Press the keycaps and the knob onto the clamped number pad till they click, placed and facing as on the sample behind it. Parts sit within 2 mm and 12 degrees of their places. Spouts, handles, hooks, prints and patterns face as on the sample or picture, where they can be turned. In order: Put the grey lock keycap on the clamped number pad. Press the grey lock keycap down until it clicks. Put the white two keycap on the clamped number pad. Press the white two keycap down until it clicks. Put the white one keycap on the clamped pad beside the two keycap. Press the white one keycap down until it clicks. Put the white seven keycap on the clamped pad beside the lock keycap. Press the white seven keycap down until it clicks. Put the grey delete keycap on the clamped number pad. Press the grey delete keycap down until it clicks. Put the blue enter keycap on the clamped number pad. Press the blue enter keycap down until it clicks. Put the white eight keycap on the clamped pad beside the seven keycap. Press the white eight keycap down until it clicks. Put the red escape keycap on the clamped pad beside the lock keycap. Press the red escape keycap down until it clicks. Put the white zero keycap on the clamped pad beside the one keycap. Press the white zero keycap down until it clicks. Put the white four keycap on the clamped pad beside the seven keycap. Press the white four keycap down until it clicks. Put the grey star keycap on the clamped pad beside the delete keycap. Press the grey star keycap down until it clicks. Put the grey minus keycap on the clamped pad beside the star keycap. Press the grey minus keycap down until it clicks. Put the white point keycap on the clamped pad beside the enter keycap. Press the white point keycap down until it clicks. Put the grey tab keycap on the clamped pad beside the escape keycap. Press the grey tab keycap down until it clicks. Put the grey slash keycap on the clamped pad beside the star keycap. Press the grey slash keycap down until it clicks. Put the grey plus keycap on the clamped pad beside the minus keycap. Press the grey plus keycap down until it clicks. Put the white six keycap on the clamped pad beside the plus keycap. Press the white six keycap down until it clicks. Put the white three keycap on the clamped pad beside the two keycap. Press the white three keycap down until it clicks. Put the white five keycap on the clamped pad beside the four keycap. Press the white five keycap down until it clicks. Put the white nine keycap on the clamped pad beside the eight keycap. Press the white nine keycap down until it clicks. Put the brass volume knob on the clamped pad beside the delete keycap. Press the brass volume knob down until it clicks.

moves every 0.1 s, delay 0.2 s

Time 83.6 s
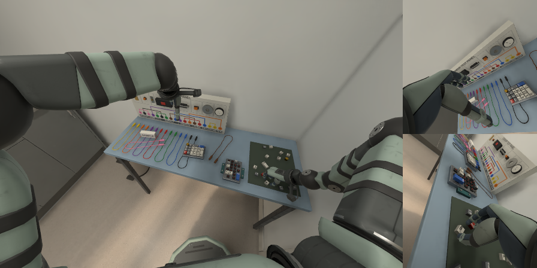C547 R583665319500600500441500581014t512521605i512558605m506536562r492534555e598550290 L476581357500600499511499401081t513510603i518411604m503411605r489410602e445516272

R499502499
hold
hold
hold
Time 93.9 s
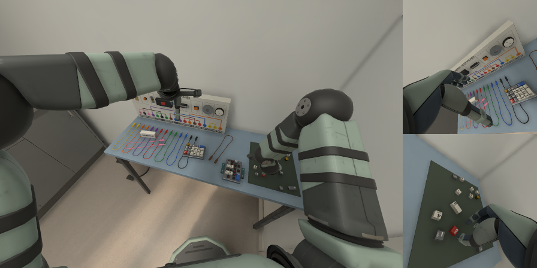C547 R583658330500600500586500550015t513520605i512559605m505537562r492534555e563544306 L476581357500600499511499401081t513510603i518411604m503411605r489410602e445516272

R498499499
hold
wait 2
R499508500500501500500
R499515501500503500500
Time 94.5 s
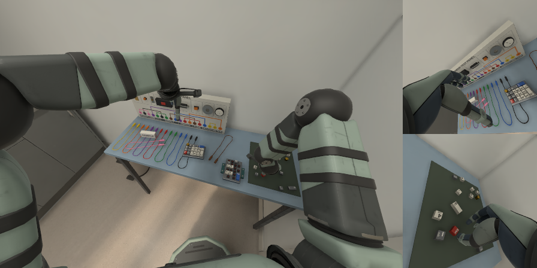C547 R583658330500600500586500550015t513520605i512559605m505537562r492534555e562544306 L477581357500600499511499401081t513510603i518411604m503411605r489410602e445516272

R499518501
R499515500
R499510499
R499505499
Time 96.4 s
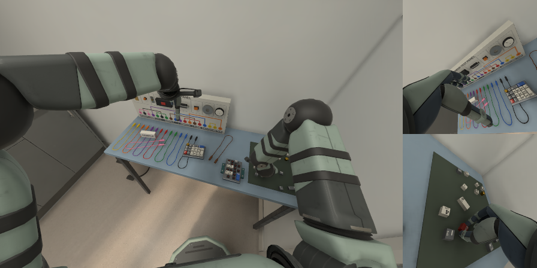C547 R583666330500600500588500548005t513527605i513552605m505537561r492534554e561551309 L477581357500600499511499401081t513510603i518411604m503411605r489410602e445516272

R497477500500497500500
R492482502500490500500t500506498r500501499
R486487505500480500500
R479491509500469499500
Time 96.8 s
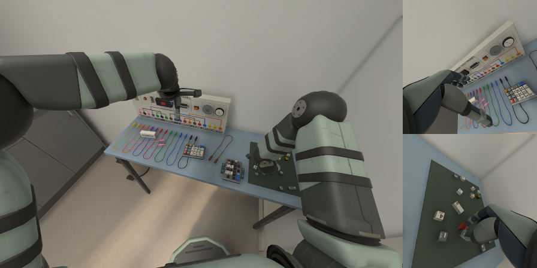C547 R582658331500600500586500551004t513528605i513553606m505537558r492534552e562543306 L477581357500600499511499401081t513510603i518411604m503411605r489410602e445516272

R473495512500459499500e517492492
R469497513500453500500e527494490
R469498513501452500500
R469498514501451500500
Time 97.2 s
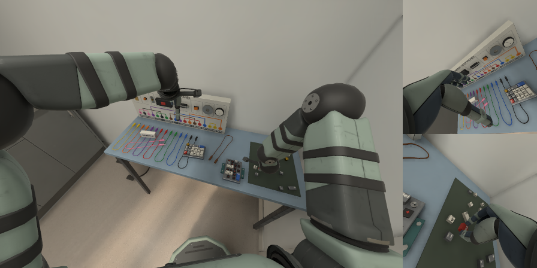C547 R571655336500600499545501589004t512528605i513553606m505537558r492535551e568539302 L477581357500600499511499401081t513510603i518411604m503411605r489410602e446516272

R468499515501449500500
R466498516501448500500
R465499515500448500500
R465500515500447500500
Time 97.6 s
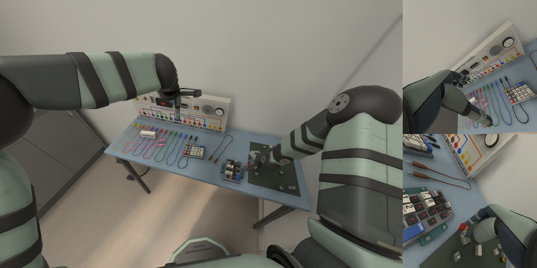C547 R560655341501600500485500599004t512528605i513552606m505537558r492535551e576540300 L476581357500600499511499401081t513510603i518411604m503411605r489410602e445516272

R466502515500447500500
R469503513500452500500
R473504510500460500500
R480503507500471501500
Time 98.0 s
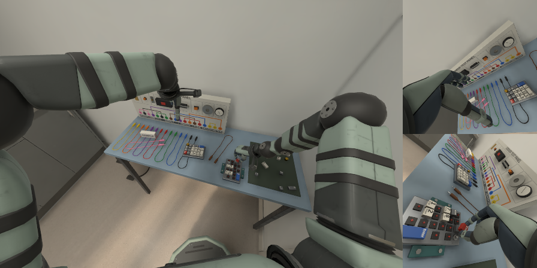C547 R546656348501600500422501563004t512528605i513552606m505537558r492535551e572547305 L476581357500600499511499401081t513510603i518411604m503411605r489410602e445516272

R489502503500483501500
R494500500500492500500
hold
hold
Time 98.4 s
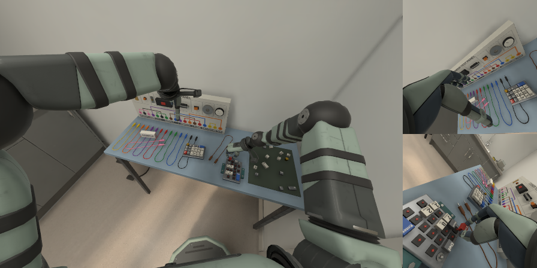C547 R540657351500600500405500530004t512528605i513552606m505537558r492535551e569552308 L477581356500600499511499401081t513510603i518411604m503411605r489410602e445516271

hold
hold
R500503499501502500500
R501507498501503500500
R501510498500503500500
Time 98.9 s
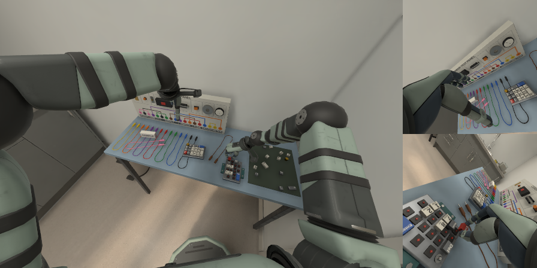C547 R539657351500600500405500530004t512528605i513552606m505537558r492535551e569553308 L477581356500600499511499401081t513510603i518411604m503411605r489410602e445516272

R500511499
R499508499
R499503499
hold
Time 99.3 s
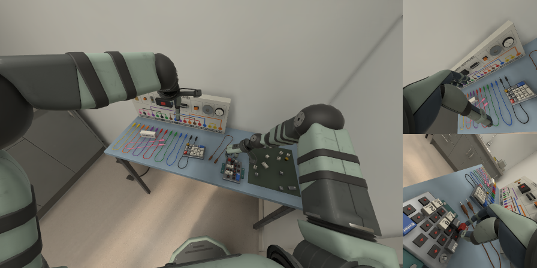C547 R540662351500600500406500533004t512528605i513553606m505537558r492535551e569556309 L477581356500600499511499401081t513510603i518411604m503411605r489410602e445516272

hold
R499500498t501504499i500495499
Rt500501500i500498500
Rt500499500i500501500
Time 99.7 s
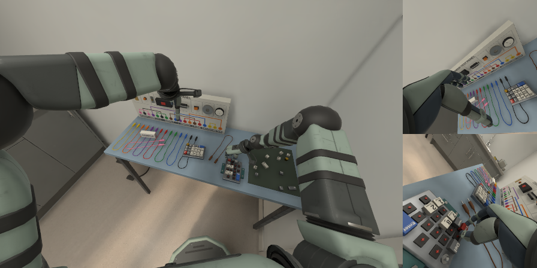C547 R540662351500600500405500533004t512528605i513553606m505537558r492535551e569556309 L477581356500600499511499401081t513510603i518411604m503411605r489410602e445516272

hold
Rt500499500i500501500
Rt500499500i500501500
R500497499t500497500i500503500
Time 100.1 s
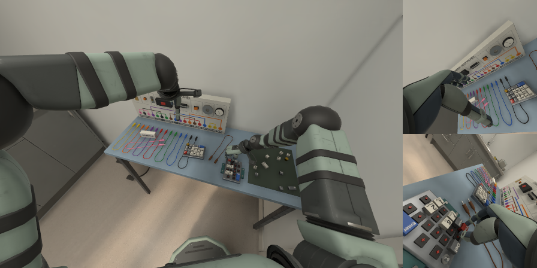C547 R540662351500600500405500533006t512526605i513554606m505537558r492535551e569556309 L477581356500600499511499401081t513510603i518411604m503411605r489410602e445516272

R500494499t500493499i500506499m500500501r500500501
R501491498500500499500i499504499m500499503r500499503
R502491498499500497500t500496500
R504492498498500494500m500500503r500500503
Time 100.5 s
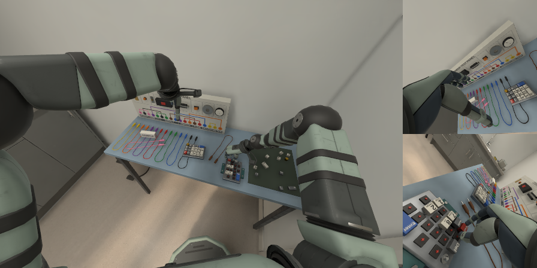C547 R540661351501600500405500533014t512521604i513558605m505537559r492534552e569555308 L477581356500600499511499401081t513510603i518411604m503411605r489410602e445516272

R506494497497500492500
R507496497498500492500t500501500i500499500r500500501
R506498497498500493500m500500501
hold
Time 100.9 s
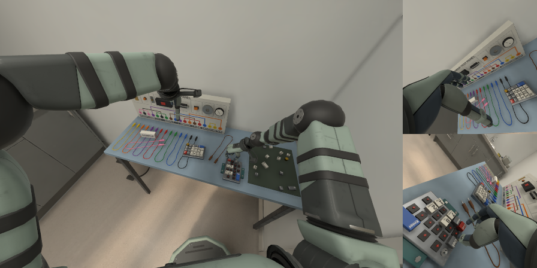C547 R543658350510599497406511533015t512520605i512559605m505536562r492534555e565550308 L476581356500600499511499401081t513510603i518411604m503411605r489410602e445516272

hold
R500499499
hold
hold
R499502499
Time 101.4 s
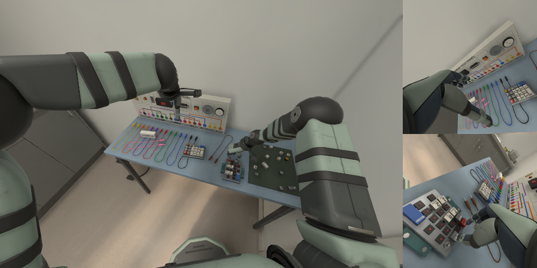C547 R544658350513599496406514532014t512520605i512558605m505536562r492534555e564549308 L477581356500600499511499401081t513510603i518411604m503411605r489410602e445516272

R499504499
R499506499
R499506499
R500508499
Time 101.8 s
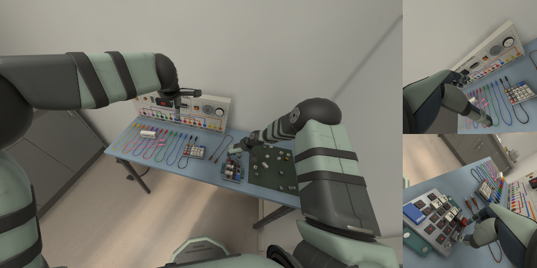C547 R544659350513599496406513532013t512520605i513556605m505536562r492534555e564551308 L477581357500600499511499401081t513510603i518411604m503411605r489410602e446516272

R501510498i500503501
R502512498
R503514497i500506502
R504514497i499508502
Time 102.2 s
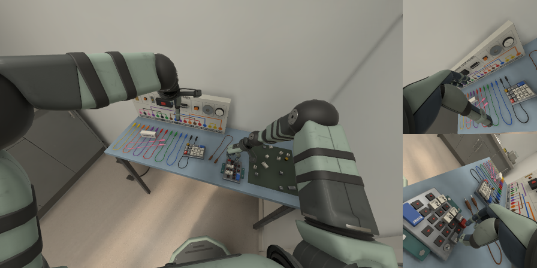C547 R543660352512599497406512532011t512520604i513552603m505536562r492534555e565552310 L477581357500600499511499401081t513510603i518411604m503411605r489410602e446516273

Ri499511503
Ri499513503
Ri498515504
R506511496t500499500i498517504
R506503495t500495500i498523503
